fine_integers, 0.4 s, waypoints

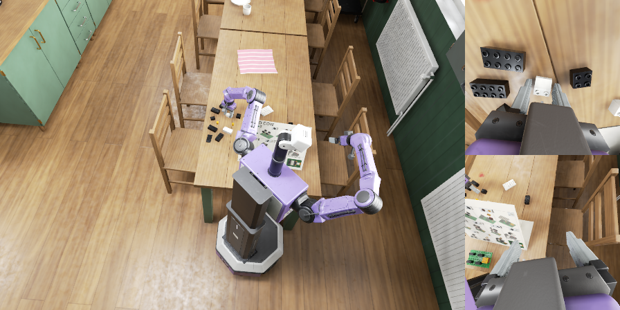R 506 -70 1091, 31 57 -76, 88 -48 0, 94. L 321 662 769, 0 0 -100, 27 -96 0, 43. Base. Camera -642 -405 2431, 38 39 -84, 76 -65 4
50550,-7018,109103,-22861,-13563,-8363,9400,32070,66152,76893,-31121,-4268,-40,4329,0,0,0

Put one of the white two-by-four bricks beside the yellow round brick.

50550,-7006,109108,-22862,-13566,-8367,9400,32648,63446,81129,-31079,-4697,382,8070,0,0,1
